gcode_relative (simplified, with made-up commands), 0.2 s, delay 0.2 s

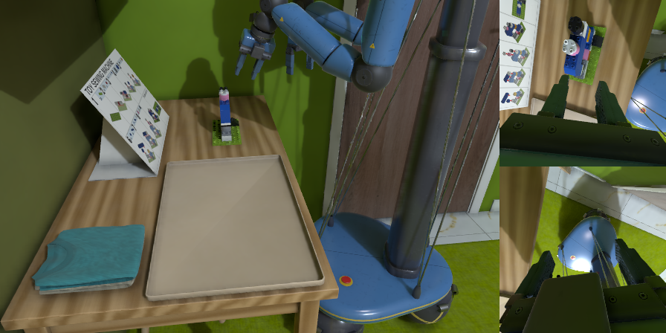R 326 -266 158, 0 1 -100, -63 -78 0, 94. L 461 45 230, 40 -18 -90, -88 -33 -33, 41. Base. Camera 194 1153 574, 20 -84 -51, -98 -22 -2

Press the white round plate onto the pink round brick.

M2
